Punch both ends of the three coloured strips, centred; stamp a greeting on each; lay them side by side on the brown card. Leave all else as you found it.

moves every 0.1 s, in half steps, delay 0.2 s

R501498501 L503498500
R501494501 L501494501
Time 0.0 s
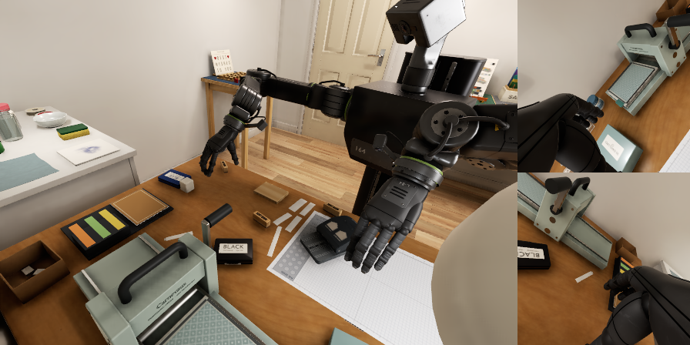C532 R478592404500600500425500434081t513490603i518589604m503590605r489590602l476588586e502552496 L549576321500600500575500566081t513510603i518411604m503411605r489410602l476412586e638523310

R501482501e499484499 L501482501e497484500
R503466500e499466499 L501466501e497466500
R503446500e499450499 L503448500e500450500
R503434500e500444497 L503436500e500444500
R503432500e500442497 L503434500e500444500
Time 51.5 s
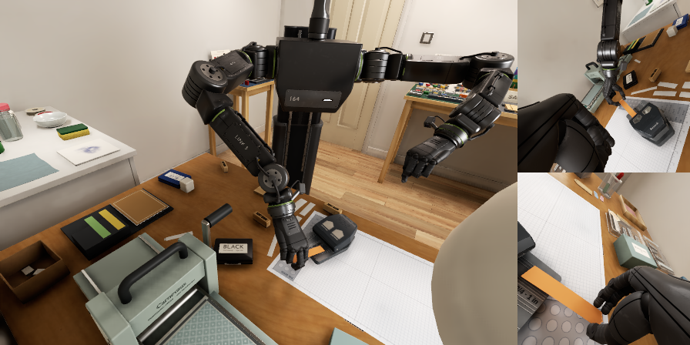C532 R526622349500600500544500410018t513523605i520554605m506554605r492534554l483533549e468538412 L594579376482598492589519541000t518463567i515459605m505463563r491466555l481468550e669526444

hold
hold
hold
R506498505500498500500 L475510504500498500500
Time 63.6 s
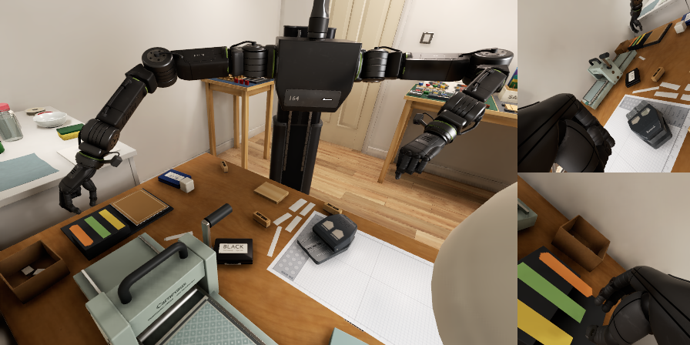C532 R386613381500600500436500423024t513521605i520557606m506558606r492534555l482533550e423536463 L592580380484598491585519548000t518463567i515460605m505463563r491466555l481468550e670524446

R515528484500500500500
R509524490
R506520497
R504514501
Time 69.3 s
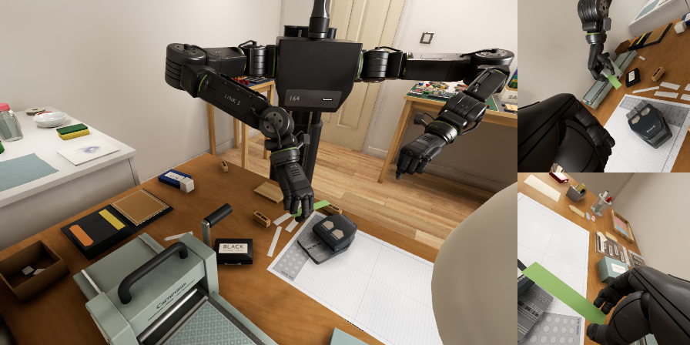C532 R526592357500600500544500410019t513523604i520554605m506554605r492534554l482533549e455528418 L593580380484598491585519548000t518463567i515460605m505463563r491466555l481468550e670524446

R500610470496502504500
R501608472496502504500
R502590480
R502568489
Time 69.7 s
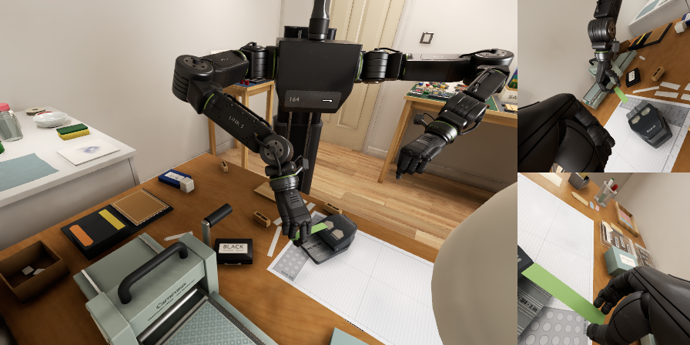C532 R526608352498600500544501410019t513523604i520554605m506554605r492534554l482533549e461536415 L593580380484598491585519548000t518463567i515460605m505463563r491466555l481468550e670524446

R503552497
R501540501e521522495
R500526503e513514498
R500512503
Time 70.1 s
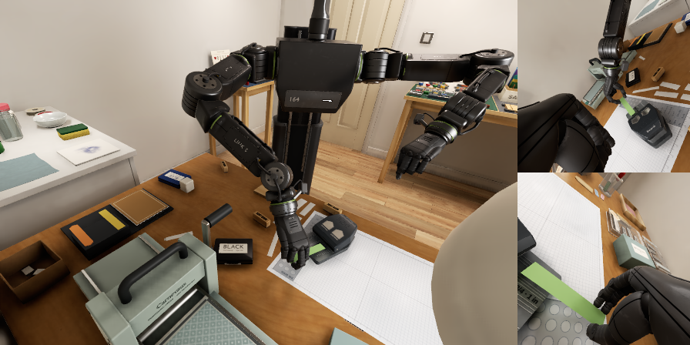C532 R527622349496600498544500410019t513523604i520554605m506554605r492534554l482533549e465544414 L593580380484598491585519548000t518463567i515460605m505463563r491466555l481468550e670524446

hold
hold
hold
hold
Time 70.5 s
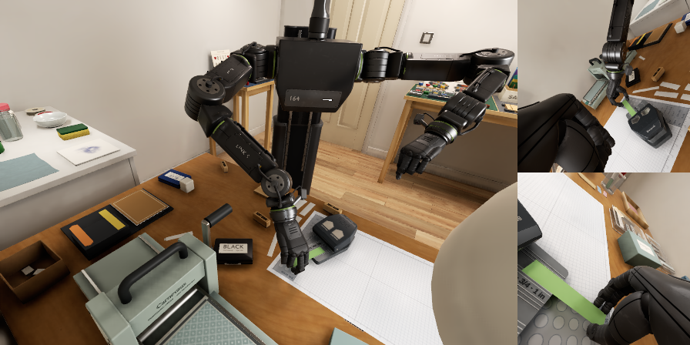C532 R527625349496600498543500410019t513523604i520554605m506554605r492534554l482533549e467546413 L593580380484598491585519548000t518463567i515460605m505463563r491466555l481468550e670524446

hold
R505498507500502500500 L476510500
R510498509 L452522497
R518500513 L422538494
R521500516 L405548489
R526502518501500499500 L400562491
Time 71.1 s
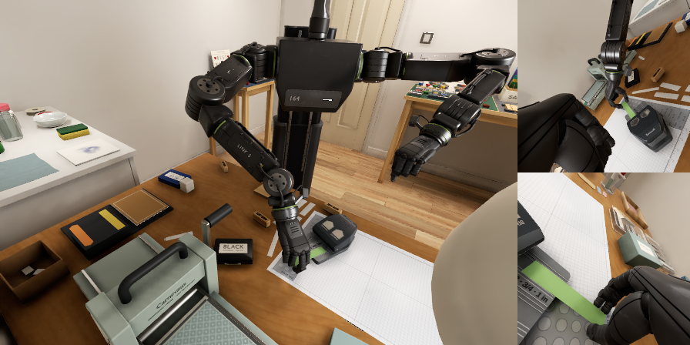C532 R528625350496600498543500410019t513523604i520554605m506554605r492534554l482533549e467546413 L588582379484598491585519549000t518463567i515460605m505463563r491466555l481468550e669523443

R528500520 L408576492
R526502518503500497500 L428592497
R525500517503500494500 L448602498
R522500514 L472596501
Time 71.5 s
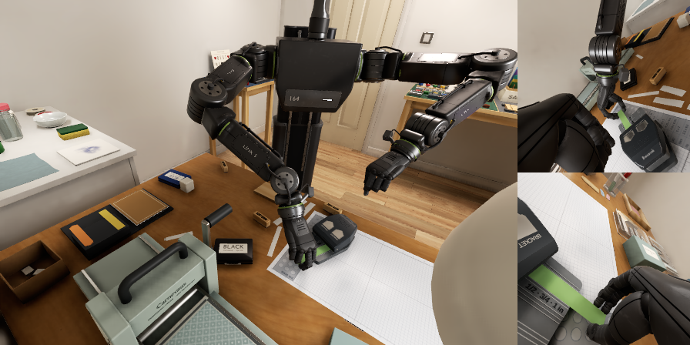C532 R532626352497600499543500410019t513523604i520554605m506554605r492534554l482533549e468547413 L573593377484598491586518549000t518463567i515460605m505463563r491466555l481468550e659523430

R518498510501500496500 L487580502
R510498509 L497550503
hold
Rt500502500i500500501m500499500
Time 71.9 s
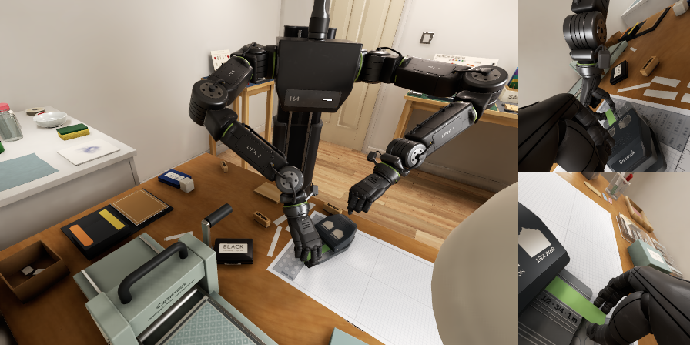C532 R536626354499600500543500410019t513523604i520554605m506554605r492534554l482533549e469548413 L568608377484598491586519548000t518463567i515460605m505463563r491466555l481468550e652534424

Rt500499500i500502501m500502500r500500501l500500501
R499500501i500503500m500503500
Rt500498500i500503500r500500501
hold
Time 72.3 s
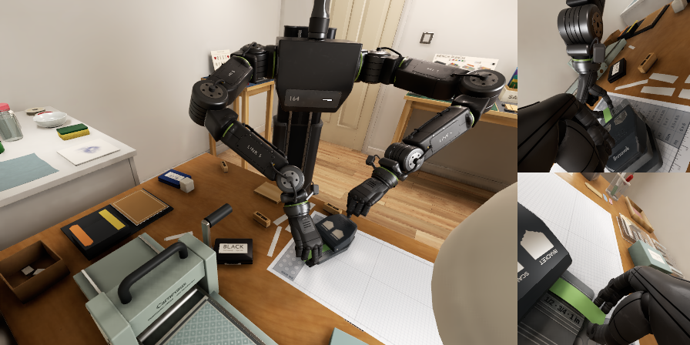C532 R536626355500600500543500410020t513522604i520555606m506555606r492534555l482533549e469549413 L568610377484598491585519548000t518463567i515460605m505463563r491466555l481468550e652536424

hold
hold
hold
hold
L496498502
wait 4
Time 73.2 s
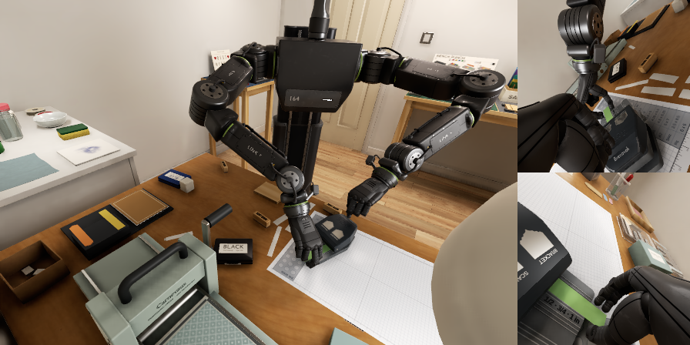C532 R536626355500600500543500410024t512521604i520557606m506557606r492534555l482533550e469549413 L567610377484598491585519548000t518463567i515460605m505463563r491466555l481468550e652536423

L502512504
L503524506
L505534507
L505534507
L503534506
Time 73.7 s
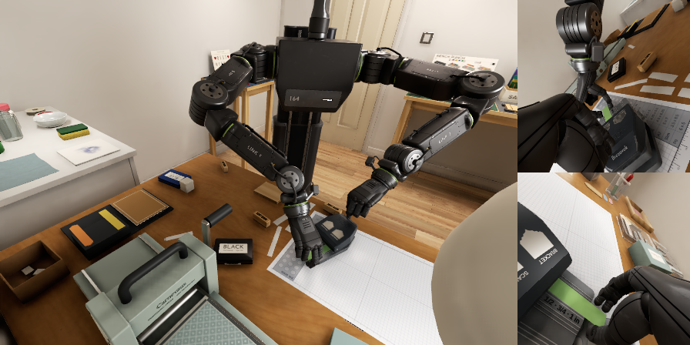C532 R536626355500600500543500410024t512521604i520557606m506557606r492534555l482533550e469549413 L568612377484598491585519548000t518463567i515460605m505463563r491466555l481468550e652538424

L502534504
L503538506
L503542506i499497501
L503542506i499497501
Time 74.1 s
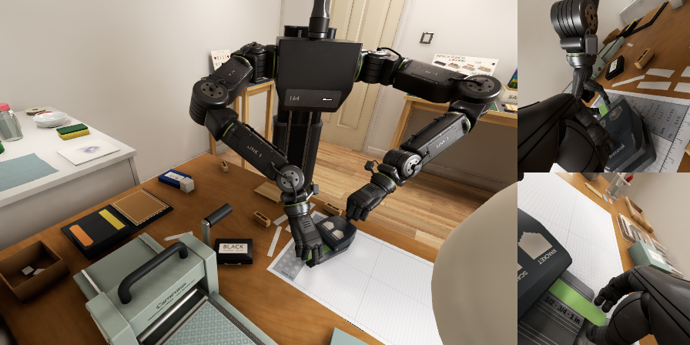C532 R536626355500600500543500410024t512521604i520557606m506557606r492534555l482533550e469549413 L568615377483598490585520548000t518463567i515462604m505463563r491466555l481468550e652540424

L503542506
Li499497501
hold
Li499494502
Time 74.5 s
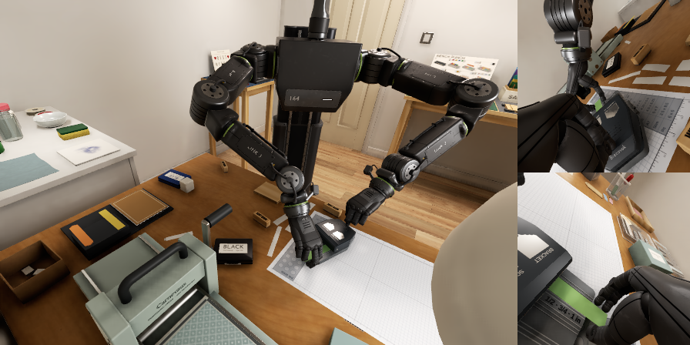C532 R536626355500600500543500410024t512521604i520557606m506557606r492534555l482533550e470549413 L568619377483598490585520548000t518463567i515464603m505463563r491466555l481468550e652543424

Li499494502
L500502503i499493502
L497480503
Rt500504500i500497500m500497500 L494458500
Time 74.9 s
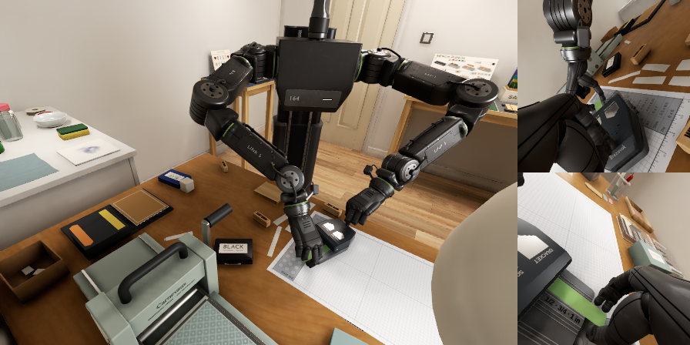C532 R536626355500600500543500410024t512521604i520557606m506557606r492534555l482533550e470549413 L569618378483598490585519548000t518463567i515462604m505463563r491466555l481468550e652543424

Rt500503500i499498500m500498500 L491440498e498454493
Ri500497500m500497500 L493426499i498493502e500440494
Rt500502499e504498498 L500406500e504422501
Ri500498499r500500499 L522392506i500499500e521412519
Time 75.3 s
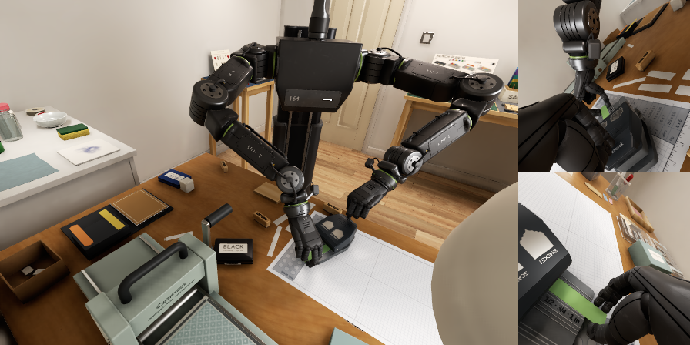C532 R536626355500600500543500410020t513523605i520555606m506556606r492534555l482533550e469549413 L568612377484598491585519549000t518463567i514459605m505463563r491466555l481468550e652539424

Rl500500499 L553392510i501503499e545430546
R491498498t500502500 L583400513e565456572
R475498489 L601410516i500499500e575484590
R458496478 L600420517i499499500e570498590
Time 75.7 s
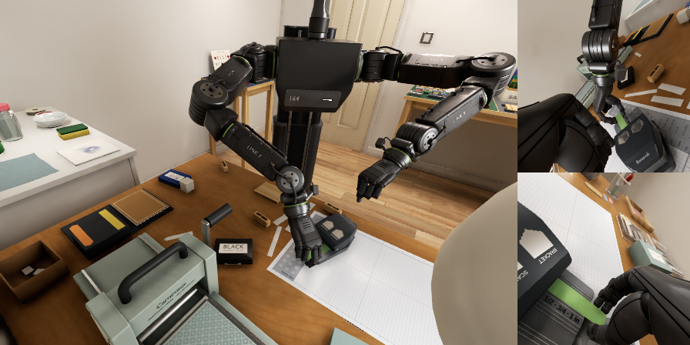C532 R536626355500600500543500410019t513523604i520554605m506555606r492534555l482533549e469548413 L573594377484598490585519549000t518463567i515461604m505463563r491466555l481468550e656526427

R448490472i500499500 L589432515e557502581
R453482477500490500500 L564452512i500499500e537502558
R470470486500470500500 L536474508i500499500
R488464495500448500500 L513488504500500500500
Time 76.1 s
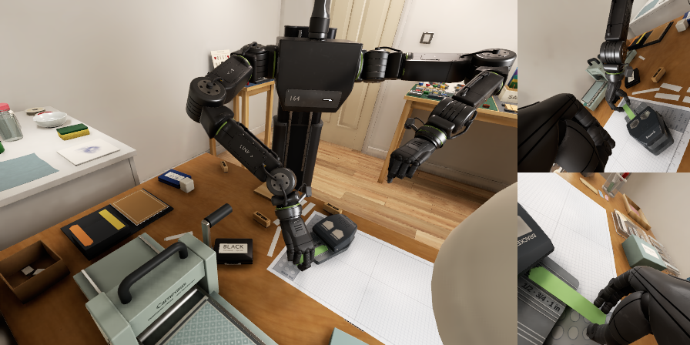C532 R529625350500600500544500410019t512523605i520554605m506555606r492534554l482533549e466546414 L590581380483598490585519549000t518463567i515462604m505463563r491466555l481468550e669524444

R503472503500430500500 Li500499500
R513482506500420500500 Li499497501
R522488512499408499500
R531490517499400499500 Li500499501
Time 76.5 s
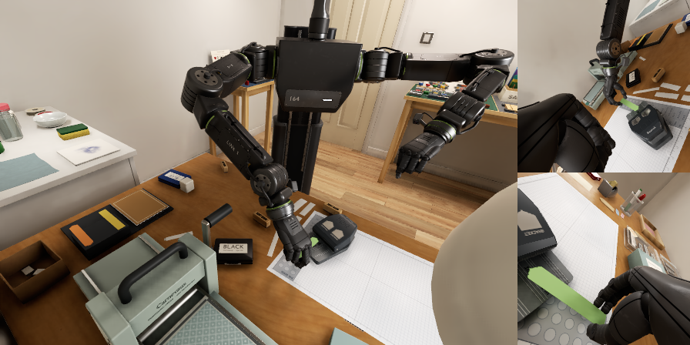C532 R528621350499600501568501426019t512523605i520554605m506555606r492534554l482533549e466541413 L592579380483598490585519549000t518463567i515462604m505463563r491466555l481468550e670524446

R537492522497394497500 Li500499500
R544496526496394499500e569544486 L500500503i500499500
R550498529493394499500e585530480
R552500528491396498500e599518479
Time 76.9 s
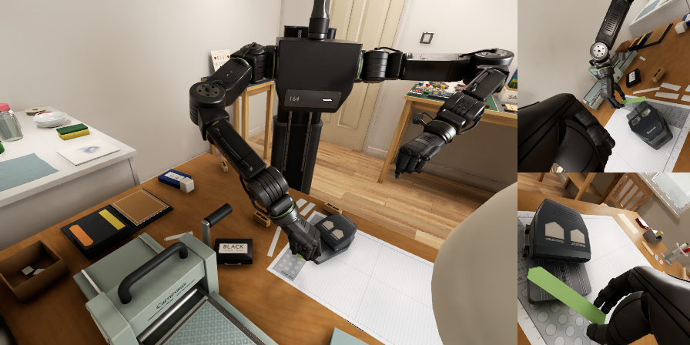C532 R533619352499600499597501474019t512523605i520554605m506555606r492534554l482533549e469549413 L592579380483598490585519549000t518463567i515461604m505463563r491466555l481468550e670524446

R550504529491406498500
R540508525491424498500 L499498501
R525518517491450498500
R511524512491474498500
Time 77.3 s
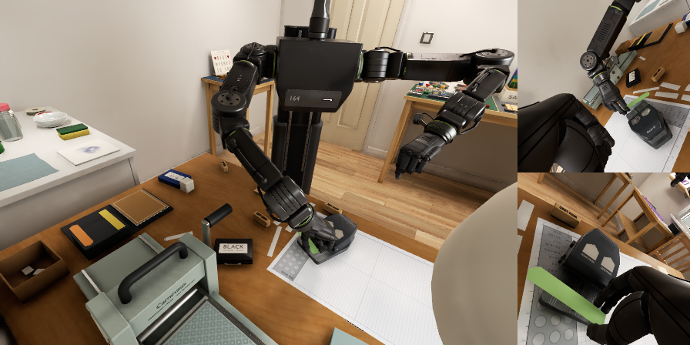C532 R541620356502600495595500532019t512523605i520554605m506555606r492534554l482533549e483554410 L592580380483598490585519549000t518463567i515460604m505463563r491466555l481468550e670524446

R502520507
R497510503
hold
hold
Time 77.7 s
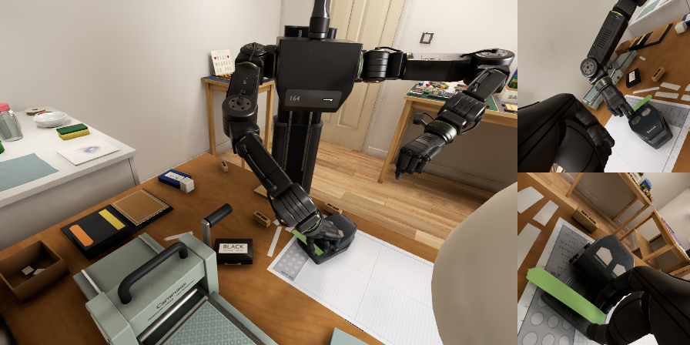C532 R544623358505600491588500547019t513523605i520554605m506555606r492534554l482533549e490556410 L592579380483598490585519549000t518463567i515460604m505463563r491466555l481468550e670524446

hold
hold
Rt500501500i500501500m500500499
Rt500499500i500502500m500502499r500500501l500500501
Ri500504500m500503500
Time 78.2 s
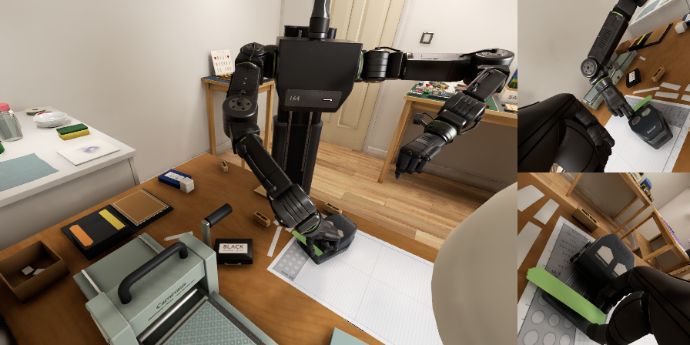C532 R544623357504600491588500547019t512523605i520554605m506555606r492534554l482533549e490556410 L592579380483598490585519549000t518463567i515460604m505463563r491466555l481468550e670524446

Rt500499500
Rt500499500m499503500
R499492504m499503500
R499472504500504500500m499504500
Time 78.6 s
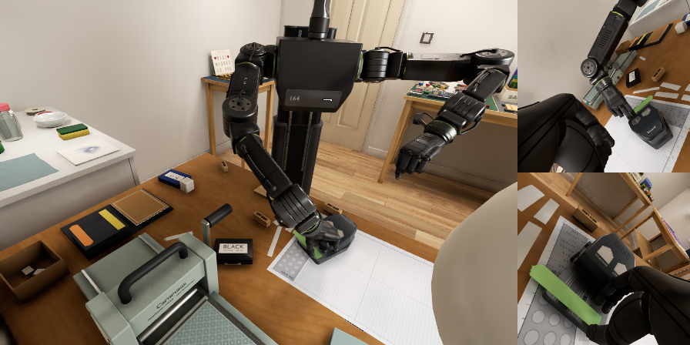C532 R544623357504600491588500547022t512522605i520557605m506556605r492534555l482533550e490556410 L592579380483598490585519549000t518463567i515460604m505463563r491466555l481468550e670524446

R497452506500516500500m500503501
R491454513501550501500
R486468522504584501500m501499500e388464517
R480484531506610500500e382454523
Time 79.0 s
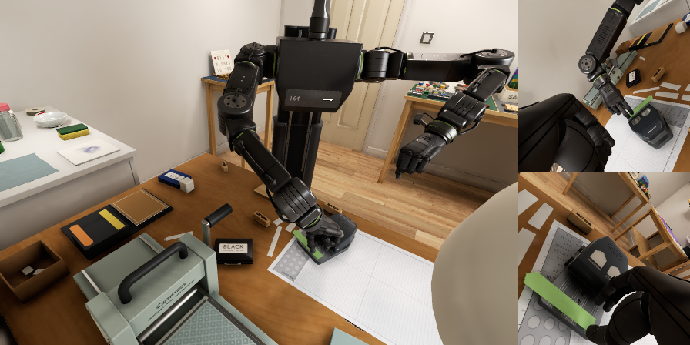C532 R544619358504600491591501542025t512521605i520558605m505559605r492534555l482533550e487555410 L592579380483598490585519549000t518463567i515460604m505463563r491466555l481468550e670524446

R481490534507618498500e409436518
R483494533507612495500m500499500e440428510
R488494532508602494500e459446509
R489496533507600493500e461498519
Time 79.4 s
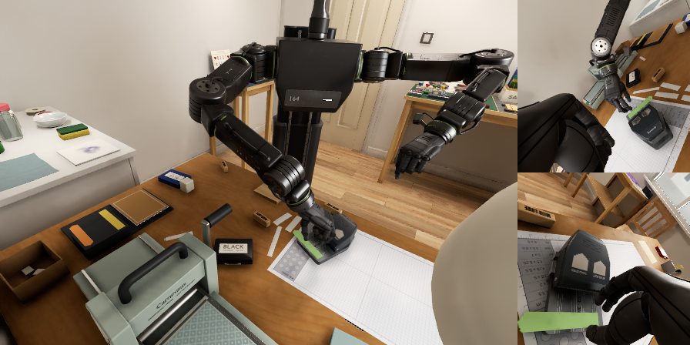C532 R540616362496600493598502483024t512521605i520558605m506558605r492534555l482533550e469547413 L592579380483598490585519549000t518463567i515460604m505463563r491466555l481468550e670524446

R486498533507608493500e462542527
R482498529504620493500
R480496525501626493500
R482498526498630493500e516554506
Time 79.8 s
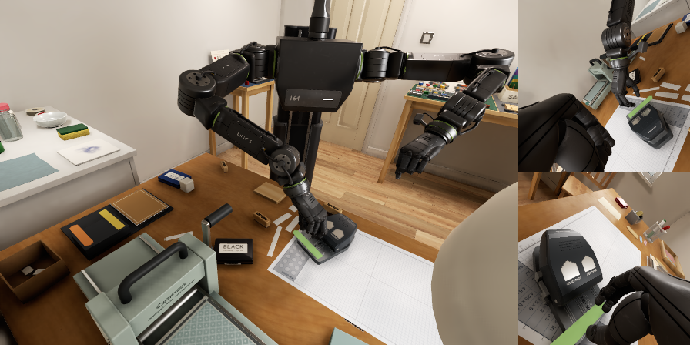C532 R538616368497600500572502430024t512521605i520558605m506558605r492534555l482533550e461543416 L592580380483598490585519549000t518463567i515460604m505463563r491466555l481468550e670524446

R482500529498630493500e534536493
R485504535498628493500e559492467
R488506537500626494500e594412437
R485506535500626497500e635358425
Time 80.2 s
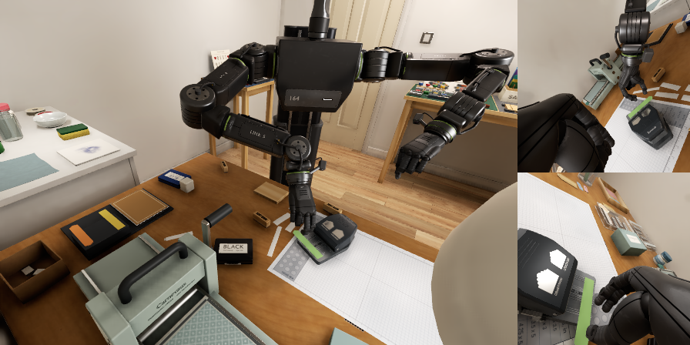C532 R535616372503600501505501400024t512521605i520558605m506558605r492534555l482533550e461552418 L592579380483598490585519549000t518463567i515460604m505463563r491466555l481468550e670524446

R478504531497628500500
R474502525496620502500e645380464 Le497498494
R477500522494600503500e615422483
R485498516497570503500e579458493
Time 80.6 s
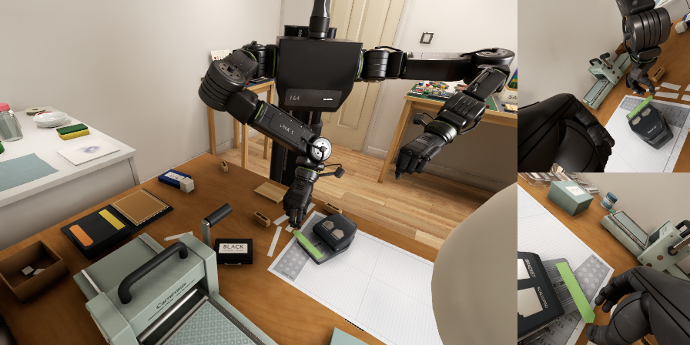C532 R534618378506600498438502422024t512521605i520558605m506558605r492534555l482533550e479536408 L592579380483598490585519549000t518463567i515460604m505463563r491466555l481468550e670523446

R491498510499540501500e542484498
hold
hold
hold
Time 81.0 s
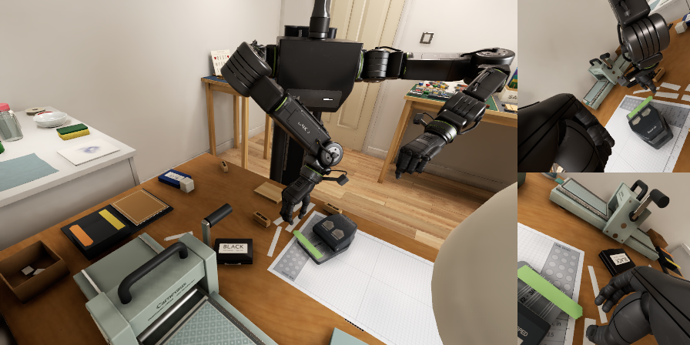C532 R531618381504600493413500451024t512521605i520558605m506558605r492534555l482533550e494526406 L592579380483598490585519549000t518463567i515460604m505463563r491466555l481468550e670523446

R501510487501502501500
R504522474
R507530471
R504530477
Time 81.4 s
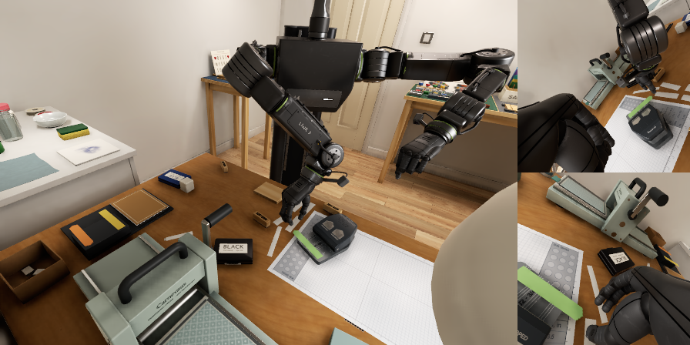C532 R531619380503600494412500453024t512521605i520558605m506558605r492534555l482533550e495526406 L592579380483598490585519549000t518463567i515460604m505463563r491466555l481468550e670523446

R502528489
R500524494
hold
R500506500t500503500i500498500m500497500
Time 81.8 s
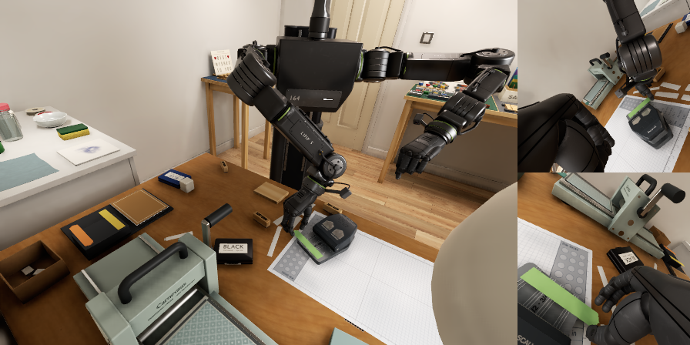C532 R533624376503600494412500453024t512521605i520558605m506558605r492534555l482533550e497531405 L592579380483598490585519549000t518463567i515460604m505463563r491466555l481468550e670523446

Rt500505500i500495500m500495500
Rm500495500
Rt500502500i500499500m500499500
R497496500t500503499m500498499
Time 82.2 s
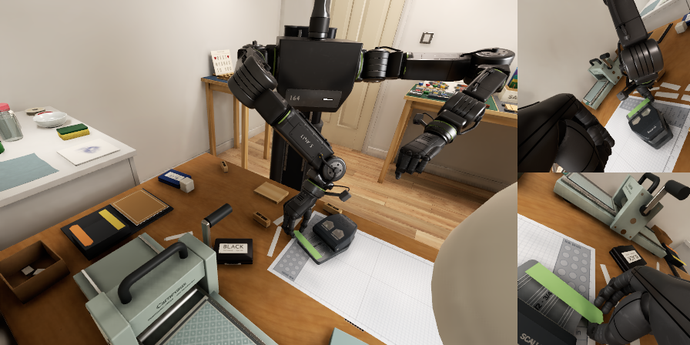C532 R533625376503600494412500453019t513524605i520555605m506555606r492534555l482533550e498533405 L592579380483598490585519549000t518463567i515460604m505463563r491466555l481468550e670523446

R495480493500490500500t500504499i500499500r500500499l501500499
R493464481501476501500
R489462455503448503500
R484474431506420503500e437486505
R480486420506400505500
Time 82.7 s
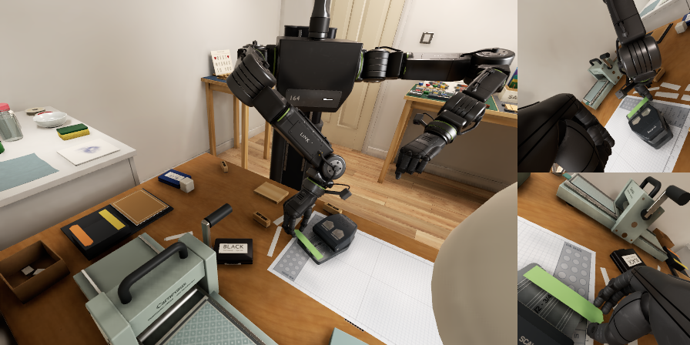C532 R532623374503600495414500448018t513524605i520555606m506555606r492534555l482533549e497530405 L592579380483598490585519549000t518463567i515460604m505463563r491466555l481468550e670523446

R479492419505392507500e400528512
R481492429502390504500
R481496437500392503500e401542524 Le498500496
R485498448499394501500e419536524
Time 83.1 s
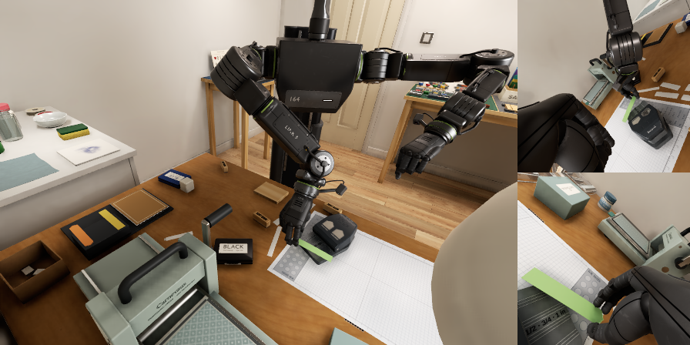C532 R530620362502600500450501413018t513524605i520554606m506555606r492534554l482533549e486529406 L592579380483598490585519549000t518463567i515460604m505463563r491466555l481468550e670524446

R485502457497396500500e435532522
R487502467497406500500e454518518
R490502475497422497500e475512510
R493500483497450497500e486510506
